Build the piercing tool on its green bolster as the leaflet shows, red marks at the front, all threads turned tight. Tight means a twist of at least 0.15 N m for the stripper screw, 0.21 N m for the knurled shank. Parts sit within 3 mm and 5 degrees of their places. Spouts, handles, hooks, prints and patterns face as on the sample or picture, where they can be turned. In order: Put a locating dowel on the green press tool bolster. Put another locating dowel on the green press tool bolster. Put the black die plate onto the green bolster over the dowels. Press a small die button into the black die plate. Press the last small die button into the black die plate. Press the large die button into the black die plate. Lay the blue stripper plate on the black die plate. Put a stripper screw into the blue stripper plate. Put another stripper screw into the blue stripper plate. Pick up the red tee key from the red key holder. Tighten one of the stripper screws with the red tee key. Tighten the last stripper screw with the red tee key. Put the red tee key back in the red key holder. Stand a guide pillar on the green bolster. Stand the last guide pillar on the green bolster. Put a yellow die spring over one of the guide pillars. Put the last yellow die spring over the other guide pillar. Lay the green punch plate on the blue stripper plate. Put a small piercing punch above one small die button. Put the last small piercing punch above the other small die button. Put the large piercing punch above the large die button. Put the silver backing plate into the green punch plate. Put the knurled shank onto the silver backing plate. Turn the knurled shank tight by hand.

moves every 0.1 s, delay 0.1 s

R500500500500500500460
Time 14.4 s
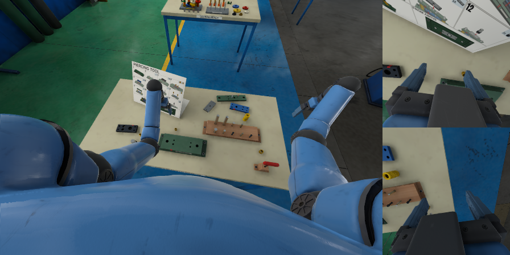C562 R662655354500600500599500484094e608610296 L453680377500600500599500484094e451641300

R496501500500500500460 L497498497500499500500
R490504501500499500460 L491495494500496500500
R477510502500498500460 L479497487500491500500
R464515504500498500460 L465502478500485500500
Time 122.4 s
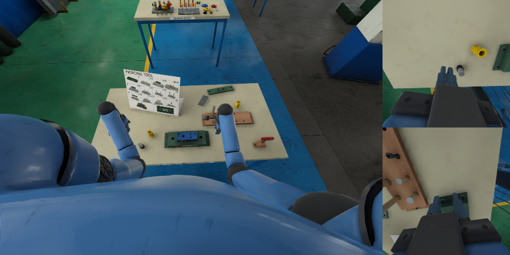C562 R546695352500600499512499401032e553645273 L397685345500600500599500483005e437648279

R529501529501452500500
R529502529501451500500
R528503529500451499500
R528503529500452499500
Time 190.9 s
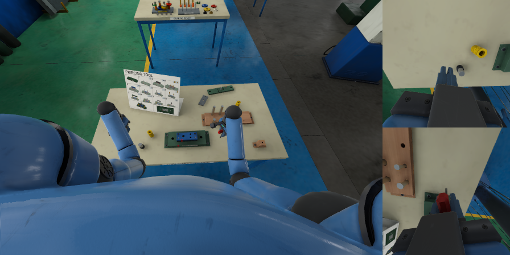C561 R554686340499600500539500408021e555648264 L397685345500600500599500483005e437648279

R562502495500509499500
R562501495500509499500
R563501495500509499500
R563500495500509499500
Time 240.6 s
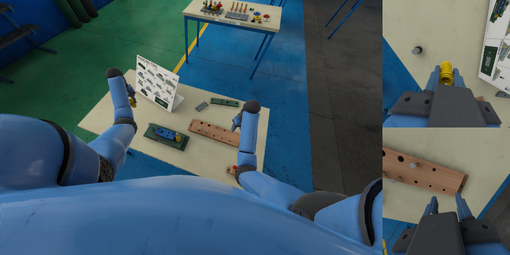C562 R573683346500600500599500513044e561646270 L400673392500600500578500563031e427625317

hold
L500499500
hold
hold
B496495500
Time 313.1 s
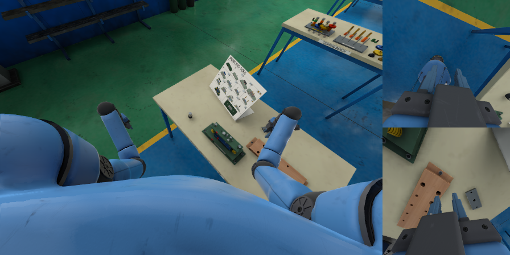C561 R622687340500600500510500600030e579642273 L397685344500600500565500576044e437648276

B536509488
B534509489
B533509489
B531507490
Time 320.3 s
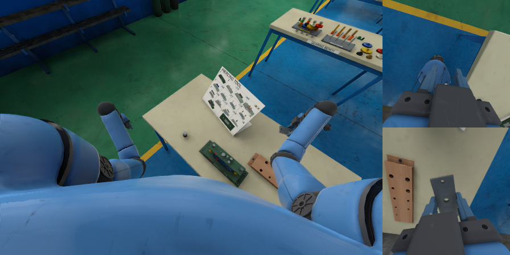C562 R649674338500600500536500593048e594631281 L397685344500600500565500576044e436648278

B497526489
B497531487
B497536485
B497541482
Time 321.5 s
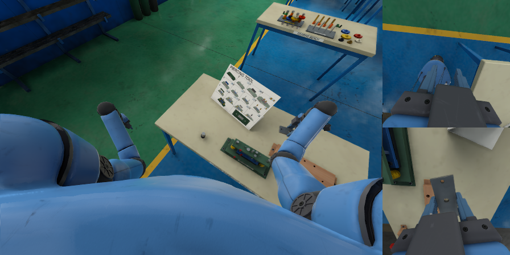C562 R649674338500600500536500593048e596631281 L397685344500600500565500576044e437648278

B495559474
B495559474
B496558475
B496555476
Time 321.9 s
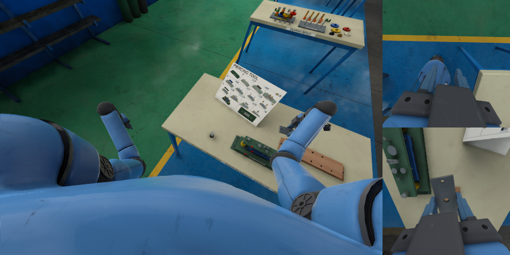C562 R649674338500600500536500593048e595631281 L397685344500600500565500576044e437648278

B496553477
B496550478
B496547480
B496542481
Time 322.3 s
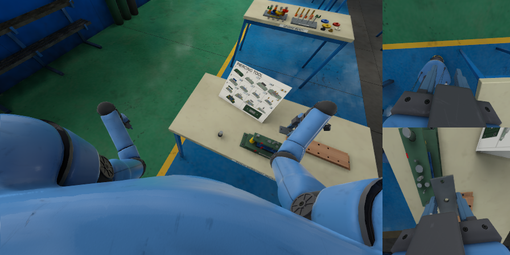C561 R650674338500600500536500593048e596631281 L398685344500600500565500576044e437648278

B496538483
B497534485
B497529488
B498523490
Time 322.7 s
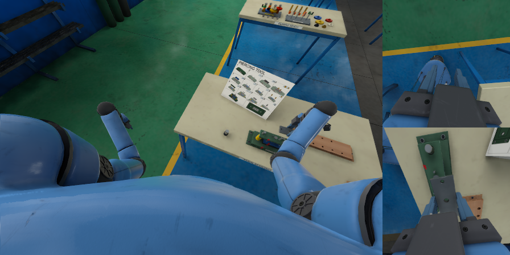C561 R650674338500600500536500593048e596631281 L398685344500600500565500576044e437648278

B498518492
B499512494
B499506497
hold
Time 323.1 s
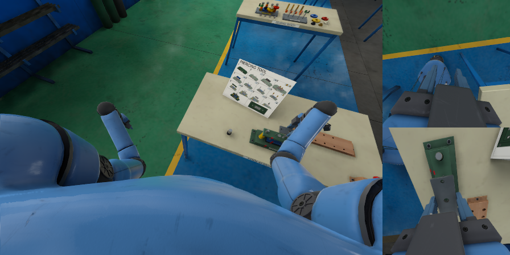C562 R650674338500600500536500593048e596631281 L398685344500600500565500576044e438648278

hold
hold
hold
hold
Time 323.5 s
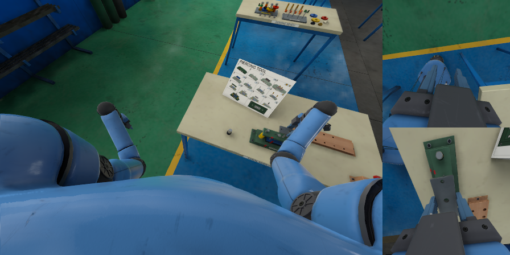C561 R649674338500600500536500593048e595631281 L397685344500600500565500576044e436648278

hold
R500503499
R502509498500501500500
R502511497
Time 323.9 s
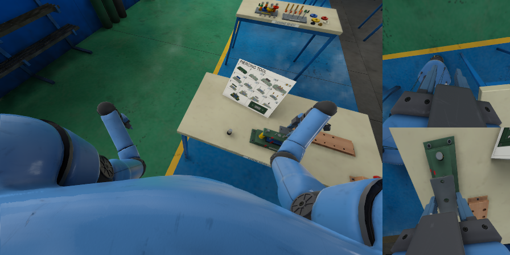C562 R650675338500600500536500593048e596631281 L397685344500600500565500576044e437648278

R502509498
R501505499
hold
hold
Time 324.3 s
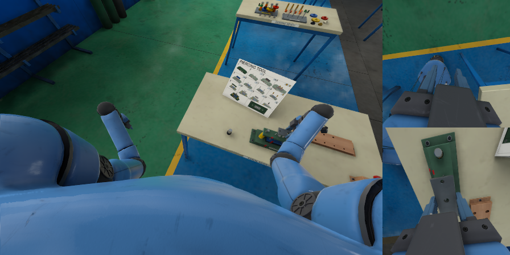C562 R650679338500600500536500593048e595632281 L397685344500600500565500576044e437648278

hold
hold
hold
hold
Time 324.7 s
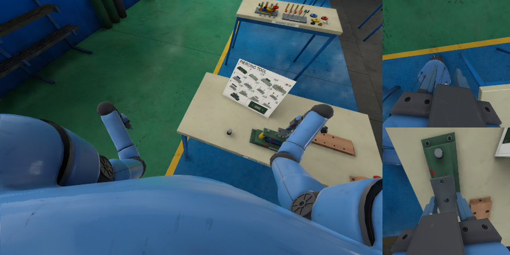C562 R650679338500600500536500593048e595632281 L397685344500600500565500576044e437648278

R501505500
R501511500
R500512500500501500500
R500510500
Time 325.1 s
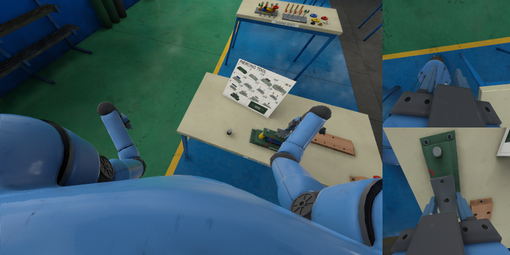C562 R651683338500600500537500593048e595632281 L397685344500600500565500576044e437648278

R500506500
hold
hold
hold
R499498499
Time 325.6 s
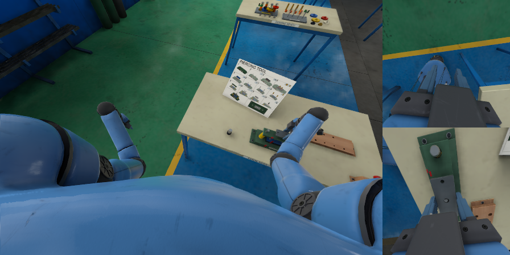C562 R651686338500600500537500593048e595632280 L397685344500600500565500576044e437648278

hold
R500501500
R500505500
R500507500
R500508500
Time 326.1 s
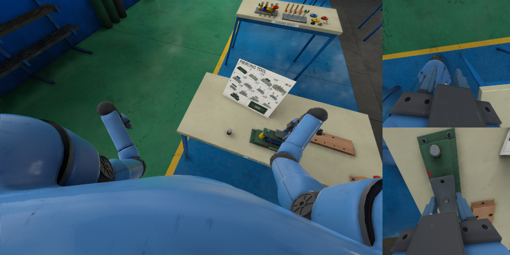C562 R651687338500600500537500593048e595632281 L397685344500600500565500576044e437648278

R500507500
R499506500
hold
hold
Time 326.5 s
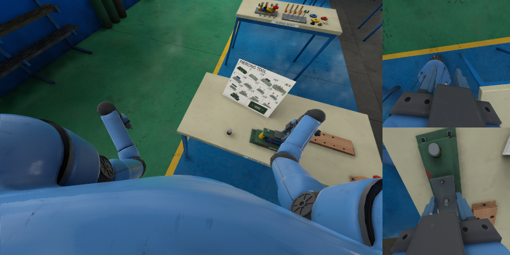C561 R651689338500600500537500593048e596632281 L398685345500600500565500576044e437648279

hold
R499505500500500500512
R499504500
R500503500
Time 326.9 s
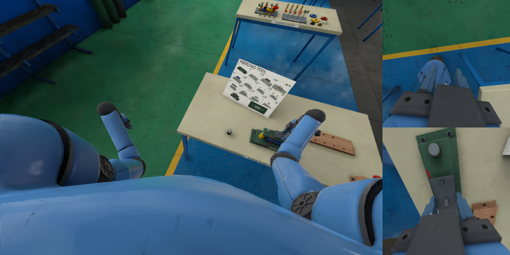C561 R651689338500600500537500593048e596632281 L397685345500600500565500576044e437648279

R500502500
R500499500
hold
hold
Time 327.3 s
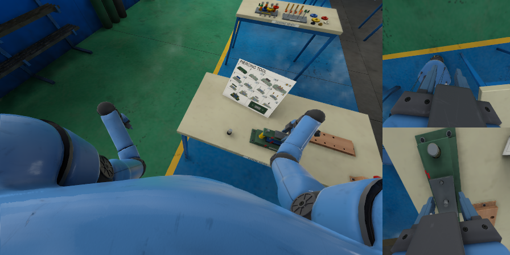C562 R651690338500600500537500593060e595632280 L397685344500600500565500576044e437648278

hold
hold
hold
hold
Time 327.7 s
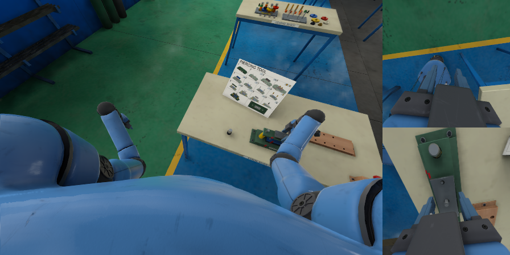C561 R651690338500600500537500593060e595632281 L397685345500600500565500576044e437648279

hold
R500492499
R497484500500500500492
R483479504
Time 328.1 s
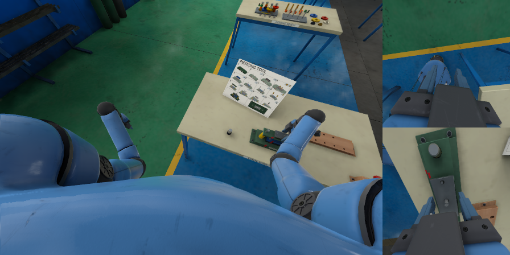C562 R651688338500600500537500593060e595632280 L397685344500600500565500576044e437648278

R466479508
R453485512
R446492514
R444498514
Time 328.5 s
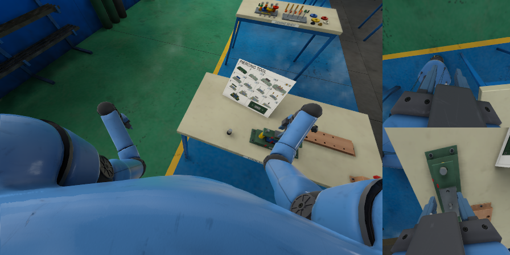C561 R638680341500600500537500593052e588636280 L397685345500600500565500576044e437648278

R444502514
R444506514
R446510514500501501500
R447514514
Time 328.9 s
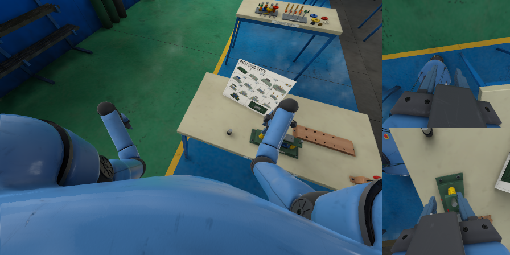C562 R613681347501600500537500593052e577640278 L397685344500600500565500576044e437648278

R447518513
R447521513
R450523513
R455526512501501500500
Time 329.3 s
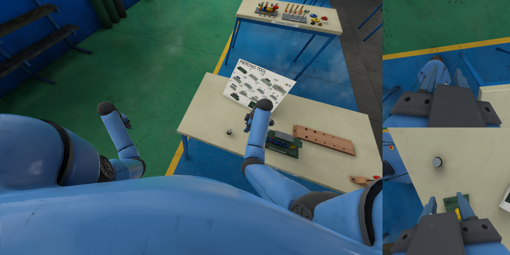C561 R590689353500600500538500592052e567643278 L397685344500600500565500576044e437648278

R462526510
R475521506
R488514503
R496507501
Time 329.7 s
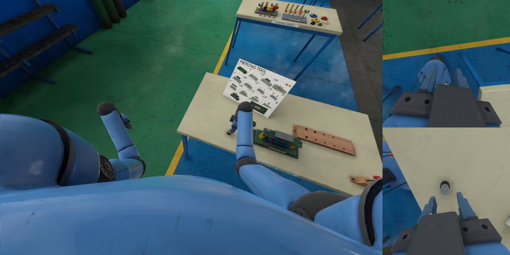C562 R573699357501600500539500592052e562643278 L397685344500600500565500576044e437648278

hold
hold
hold
hold
R500507500
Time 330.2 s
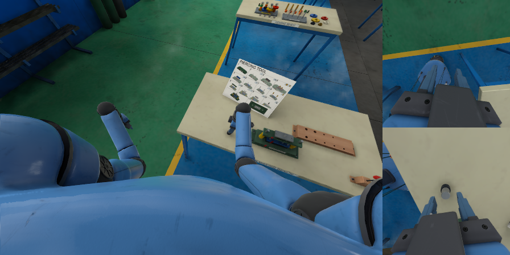C561 R572701358500600501539499592052e561643278 L397685344500600500565500576044e437648278

R500516499
R500526499
R500531499
R500527499
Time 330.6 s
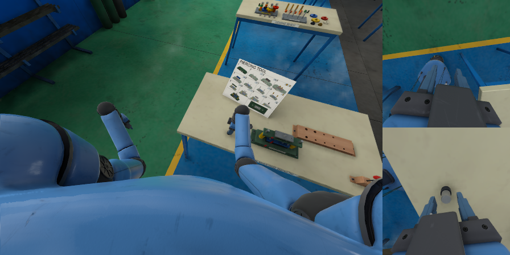C561 R572708357500600500539500592052e562643278 L397685344500600500565500576044e437648278

R500519500500500500469
R500510500
R500504499
hold
